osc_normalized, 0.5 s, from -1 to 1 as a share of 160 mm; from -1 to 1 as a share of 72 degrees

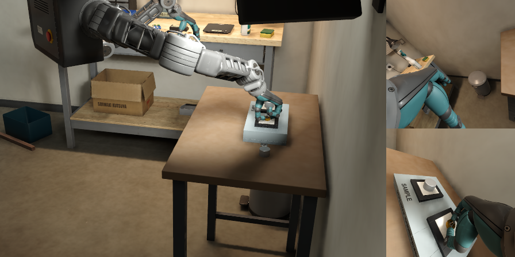R 515 -495 55, -1 0 -100, 97 -24 -1, 8, tips 17 31 105, 18 63 108, 6 44 68, -10 40 60. L 632 187 187, 0 0 -100, -100 0 0, 96, tips 15 12 123, 21 -106 124, 4 -106 125, -13 -107 122. Base. Camera -580 -1599 740, 52 74 -42, 82 -57 1

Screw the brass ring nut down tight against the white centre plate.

[-0.004, 0.013, -0.005, 0.000, -0.002, -0.690, 1.00, 0.000, 0.000, 0.000, 0.000, 0.000, 0.000, 0.000, 0.007, -0.022, 0.000, 0.006, -0.010, 0.000, 0.000, 0.000, 0.000, 0.000, 0.000, -1.00, 0.000, 0.000, 0.000, 0.000, 0.000, 0.000, 0.000, 0.000, 0.000, 0.000, 0.000, 0.000, 0.000, 0.000, 0.000]
